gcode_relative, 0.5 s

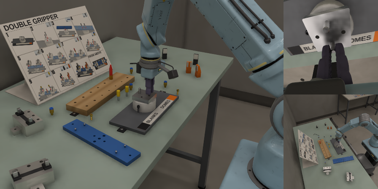R 512 -204 82, 0 0 -100, 0 -100 0, 8. Base. Camera 94 651 549, 41 -79 -45, -88 -47 2

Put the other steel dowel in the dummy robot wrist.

G91 G1 X0.0 Y0.5 Z1.9 A0.0 B0.0 C0.0 S14.6
